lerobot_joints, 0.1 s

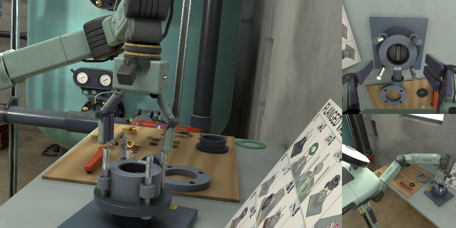R joints -10 111 82 78 70 101 28, 705 -298 156, 0 -1 -100, -99 17 0, 103. Torso joints 583. Base. Camera 836 -1078 376, -9 97 -20, 99 11 8
{"j1.pos": -10.4, "j2.pos": 111.2, "j3.pos": 81.7, "j4.pos": 78.1, "j5.pos": 70.5, "j6.pos": 101.2, "j7.pos": 28.2, "grip.pos": 85, "t1.pos": 583.3, "forward.pos": 0.0, "left.pos": 0.0, "turn_left.pos": 0.0}

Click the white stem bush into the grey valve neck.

{"j1.pos": -17.1, "j2.pos": 113.6, "j3.pos": 77.6, "j4.pos": 83.2, "j5.pos": 68.3, "j6.pos": 100.8, "j7.pos": 23.7, "grip.pos": 52, "t1.pos": 583.2, "forward.pos": 0.0, "left.pos": 0.0, "turn_left.pos": 0.0}
